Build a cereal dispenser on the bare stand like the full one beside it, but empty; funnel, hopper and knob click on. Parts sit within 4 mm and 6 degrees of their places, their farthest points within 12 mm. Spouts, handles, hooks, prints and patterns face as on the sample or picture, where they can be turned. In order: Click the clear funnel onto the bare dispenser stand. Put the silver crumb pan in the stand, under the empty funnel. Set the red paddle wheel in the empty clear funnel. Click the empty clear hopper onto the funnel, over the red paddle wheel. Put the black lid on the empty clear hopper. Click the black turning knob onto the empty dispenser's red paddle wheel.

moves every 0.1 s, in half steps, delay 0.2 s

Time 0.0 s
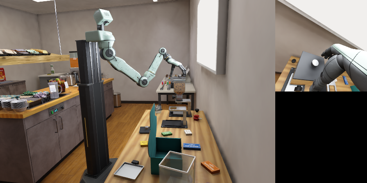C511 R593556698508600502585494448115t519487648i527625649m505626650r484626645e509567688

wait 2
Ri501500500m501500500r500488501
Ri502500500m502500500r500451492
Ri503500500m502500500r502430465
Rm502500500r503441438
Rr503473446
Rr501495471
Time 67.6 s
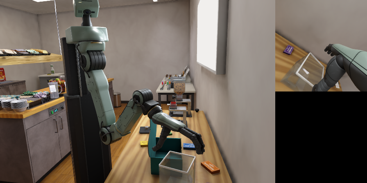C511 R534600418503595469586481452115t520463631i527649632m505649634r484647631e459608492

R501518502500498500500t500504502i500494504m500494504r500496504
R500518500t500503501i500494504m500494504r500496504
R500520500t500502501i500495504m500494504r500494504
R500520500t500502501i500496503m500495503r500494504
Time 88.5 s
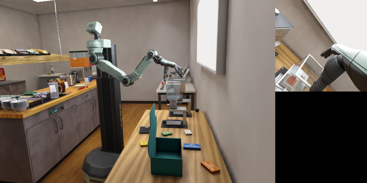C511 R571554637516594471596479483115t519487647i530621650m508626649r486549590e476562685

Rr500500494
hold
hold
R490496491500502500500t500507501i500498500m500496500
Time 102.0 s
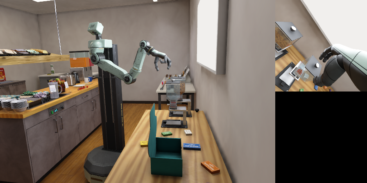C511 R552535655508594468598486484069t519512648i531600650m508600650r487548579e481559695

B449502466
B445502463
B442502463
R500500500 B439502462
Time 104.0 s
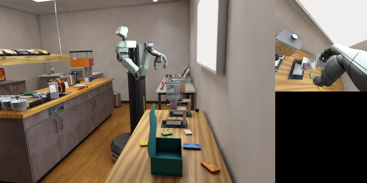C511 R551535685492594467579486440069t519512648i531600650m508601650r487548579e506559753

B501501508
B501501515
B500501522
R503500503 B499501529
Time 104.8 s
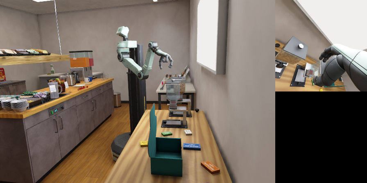C511 R569535696496594467585486449069t519512648i531600650m508601650r487548579e518559759

B500501556
B499501559
B499501562
B500501566
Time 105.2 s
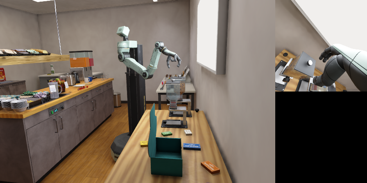C511 R591535713501594467592486464069t519512648i531600650m508601650r487548579e531559768

B500501567
B499501567
B499501567
B499501568
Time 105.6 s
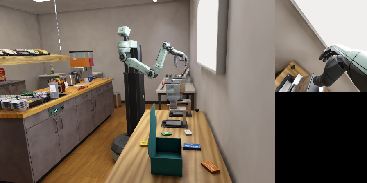C511 R615535739508594467598486483069t519512648i531600650m508601650r487548579e545559781

B499501567
B499501564
B500501561
B500501558
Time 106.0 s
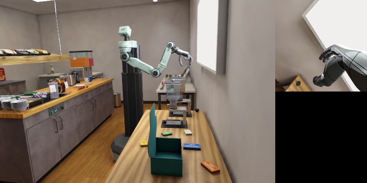C511 R633535771514594470599486503069t519512648i531600650m508601650r487548579e556559797

B499501554
B499501549
B499501546
B499501540
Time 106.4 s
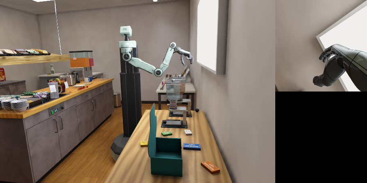C511 R642535796519594472597486519069t519512648i531600650m508601650r487548579e561559808

R498500496 B499501534
B499501527
B499501521
B500501514
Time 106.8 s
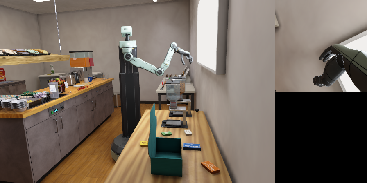C511 R647535817522594475594486531069t519512648i531600650m508601650r487548579e565559819

R499500498 B500501507
hold
hold
hold
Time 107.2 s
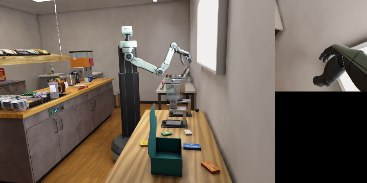C511 R648535825523594476593486535069t519512648i531600650m508601650r487548579e566559823

hold
R499508492500502500500 B500500500
R498518479
R498534462500506500500
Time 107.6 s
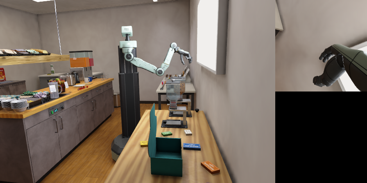C511 R648535825523594476593486535069t519512648i531600650m508601650r487548579e566559823

R497548445500508500500
R496560432500510500500
R493566425502512499500
R491570424501512497500
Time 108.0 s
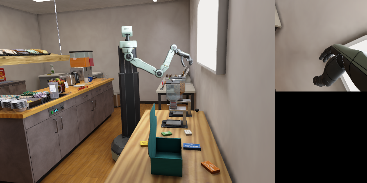C511 R647542817522594475594486531069t519512648i531600650m508601650r487548579e562564819

R491570424499512498500
R491570426500512500500
R493568425500510500500
R493568425500510500500
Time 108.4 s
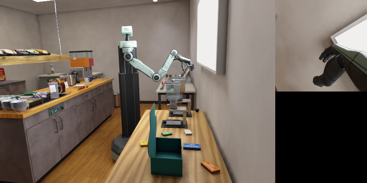C511 R646559798521594474597485521069t519512648i531600650m508601650r487548579e552577810

R493568425500512500500
R494570422499512498500
R494570422499512498500
R495568424500512500500
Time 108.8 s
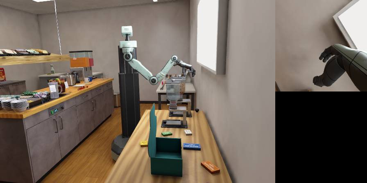C511 R644573784518594473598485514069t519512648i531600650m508601650r487548579e546582805

R495568424500512500500
R493568425499512498500
R491570426499512498500
R491568424499512498500
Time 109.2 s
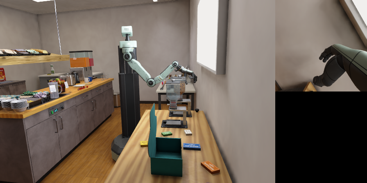C511 R644588767516595472599485505069t519512648i531600650m508601650r487548579e539587800

R491570424500512500500
R493568425500512500500
R497566424497512499500
R502566424497512499500
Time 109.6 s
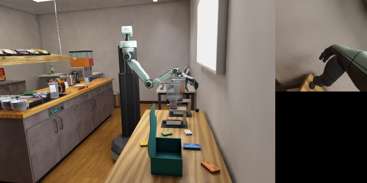C511 R641606748513595471599485495069t519512648i531600650m508601650r487548579e533590794

R506566424499510498500
R512566422499510498500
R514564423500512500500
R515558431498510501500
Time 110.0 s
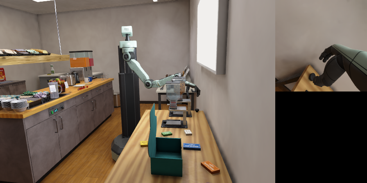C511 R642621731511595469598485486069t519512648i531600650m508601650r487548579e533587789

R516552444497508499500
R511540468
R504526490
R502512499
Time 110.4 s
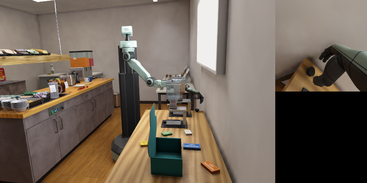C511 R645634717508595469597485479069t519512648i531600650m508601650r487548579e538580782

hold
hold
hold
hold
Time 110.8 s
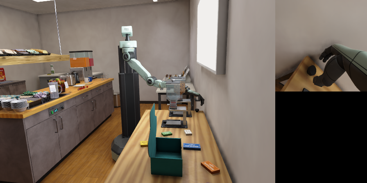C511 R645636716508594468597485480069t519512648i531600650m508601650r487548579e538580782

R500510500t500505500i500496500m500497500
R500522500t500506500i500494500m500495500
R500538500t500506500
R502544499500502500500t500504500i500495500m500495500
R500540500t500504500i500495500m500495500
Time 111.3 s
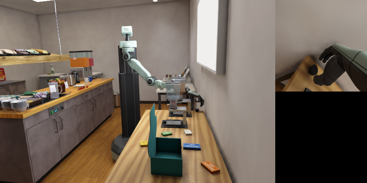C511 R646641716508594468597485480059t519517648i531595650m508596650r487548579e539579782

R501526502i500495500m500495500
R501512502t500503500i500496500m500495500
Rt500503500i500496500m500495500
Rt500504500i500496500m500495500
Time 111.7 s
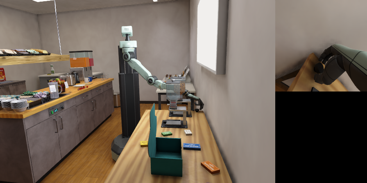C511 R646647716508594468597485479051t519521648i531590650m508591650r487548579e540578781

Rt500504500i500496500m500495500
Rt500504500i500496500m500495500
Rt500504500i500496500m500495500
Rt500504500i500496500m500495500
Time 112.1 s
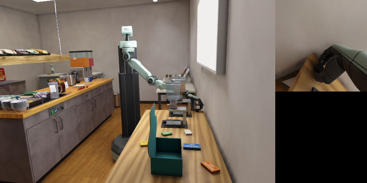C511 R646647716508594468597485479041t520525649i531585650m508585650r487548579e540578781

Rt500499500i500496500m500501500
Ri500496500m500501500
Rt500504499i499500500m500497499
Rt501511498i499499499m500494498r500500498
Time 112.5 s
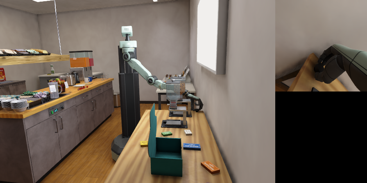C511 R646647716508594468597485479038t520525649i531581650m508583650r487548579e540578781

Rt501511498r500500496
R500498500t501512498i500496499m500494498
R500488500t500511498r500500496
R499474503t500511498i500495499r500500497
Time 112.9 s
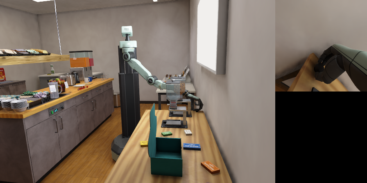C511 R646647716508594468597485479035t520527648i530581649m508582650r487548576e540578781

R495462515502504495500r500500497
R493454531506510489500t500512498r500501497
R485456543510514487500t500513498m499493498r500501497
R479460549511516485500t500514497i499494499r500501497
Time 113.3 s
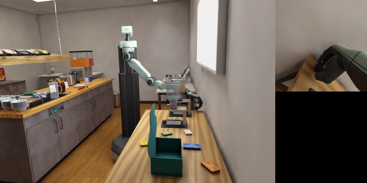C511 R645640720511595470595481475035t520527648i531581649m509582650r487549572e536584785

R474466554512516482500t500515497m499492498r500501497
R464470556513518480500r500501498
R451472554515520479500r500502498
R434474550515520479500
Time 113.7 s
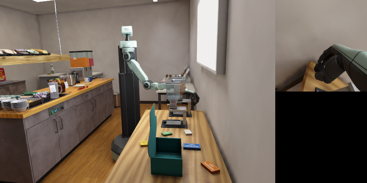C511 R639632731520595477588472461034t520528648i531581650m508582650r487550568e525595794

R417478546515520479500
R404484539517520478500
R395490528517518478500
R390494516515518479500
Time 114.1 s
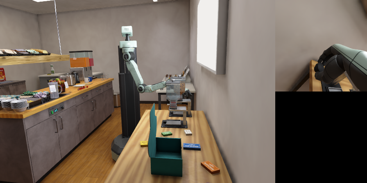C511 R625627741531593483577464447034t520528648i531581650m508581650r487552567e511603802

R388498506515518479500
R387500498516518481500
R387500488516518481500
R391500475518520480500
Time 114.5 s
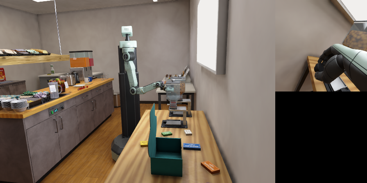C511 R599625744546588489560459431034t520528648i530580650m508581650r487552567e484611816

R394498461517520478500
R404496448517522478500
R415492435519524477500
R428488423519522477500
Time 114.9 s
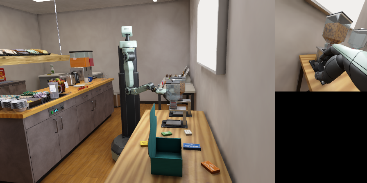C511 R579624738557581492545460420034t520528648i530580650m508581650r487552567e474612824

R441484412519522477500
R448482404519524477500
R454482402519524477500
R456482401519522477500
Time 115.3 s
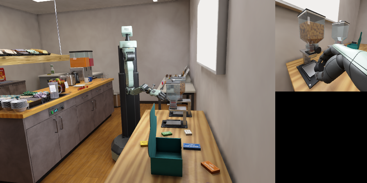C511 R565620720570571493524467409034t520528648i530580650m508581650r487552567e474612825

R453484400520522479500
R453488400518522480500
R453490400518522480500
R454492402520520481500
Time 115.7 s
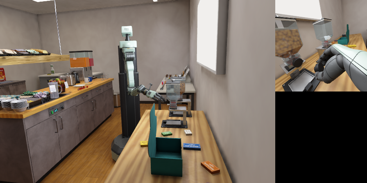C511 R556616699580559491504479402034t520528648i530580650m508581650r487552567e479612814

R456492401520520481500
R461494399520522481500t499515497
R471494397520522481500
R481492395520520481500
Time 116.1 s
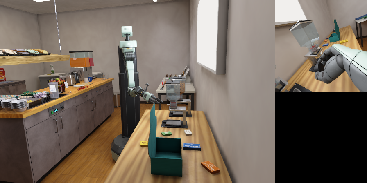C511 R545614674587547486486498401034t520528648i530580650m508581650r487552567e481608795

R493492393520520481500
R502492398518520482500
R511492411516520485500
R521494435511514489500
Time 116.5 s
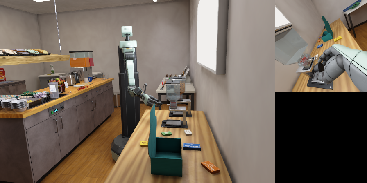C511 R543611650592535480474516405034t519528648i530580650m508582650r487552567e484600776

R527496465505508496500
R525500488
hold
hold
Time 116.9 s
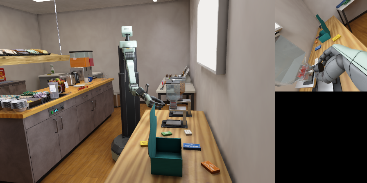C511 R548610641592532476468523408034t519528648i530580650m508582650r487552567e487595768

hold
hold
hold
R507500501501502502500
R514498503501506502500
